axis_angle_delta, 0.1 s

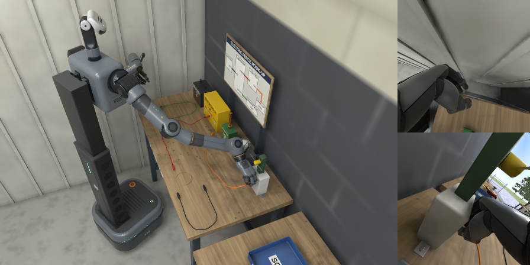R 326 -827 929, 0 -19 -98, -36 -92 17, 6, tips 16 36 123, 25 60 125, 6 58 124, -14 43 57. L 496 228 1012, 41 -44 -80, 18 -82 54, 23, tips 17 -27 124, 25 -67 125, 6 -67 125, -13 -40 67. Base. Camera -619 -1348 2246, 53 51 -68, 68 -73 -1

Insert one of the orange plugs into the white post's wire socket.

right position: 1.1 0.0 0.0; rotation: -0.04 -0.70 0.71 0.8; gripper: 0.0; thumb: 0.8 3.7 -2.0; index: -0.2 -2.1 -0.9; middle: 0.0 -1.9 -1.1; ring: 0.0 0.0 0.0
left position: 0.2 0.0 -0.1; rotation: 0.14 0.99 0.01 0.1; gripper: 2.3; thumb: -0.1 0.1 0.0; index: 0.0 0.0 0.0; middle: 0.0 0.0 0.0; ring: 0.0 0.0 0.0
base: 0.0 0.0 0.0
